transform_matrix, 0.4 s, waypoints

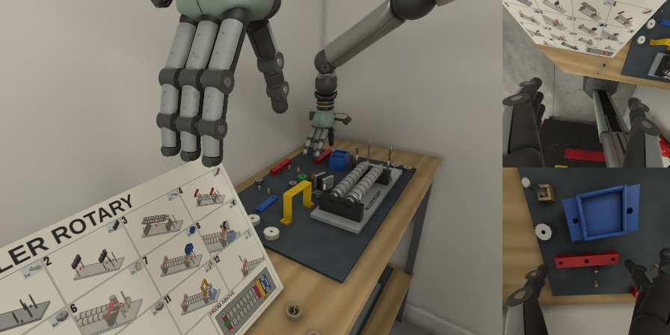R 595 -497 54, 0 0 -100, 6 100 0, 118, tips 0 -69 145, 23 102 129, 0 67 147, -23 103 129. L 397 258 393, 0 0 -100, 0 -100 0, 126, tips 0 76 145, 23 -74 147, 0 -74 147, -23 -74 147. Base. Camera 227 489 473, 52 -74 -43, -83 -55 -6
right matrix: -0.998 0.061 -0.004 0.595 0.061 0.998 0.000 -0.497 0.004 0.000 -1.000 0.054; gripper: 0.118; thumb: 0.000 -0.069 0.145; index: 0.023 0.102 0.129; middle: 0.000 0.067 0.147; ring: -0.023 0.103 0.129
left matrix: 1.000 0.000 0.004 0.397 0.000 -1.000 -0.004 0.258 0.004 0.004 -1.000 0.393; gripper: 0.126; thumb: 0.000 0.076 0.145; index: 0.023 -0.074 0.147; middle: 0.000 -0.074 0.147; ring: -0.023 -0.074 0.147
base: 0.000 0.000 0.000

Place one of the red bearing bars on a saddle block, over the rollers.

right matrix: -0.998 0.061 0.004 0.595 0.061 0.998 0.003 -0.496 -0.004 0.003 -1.000 0.030; gripper: 0.114; thumb: 0.000 -0.065 0.145; middle: 0.000 0.065 0.147
left matrix: 1.000 0.000 0.003 0.397 0.000 -1.000 -0.004 0.257 0.003 0.004 -1.000 0.393
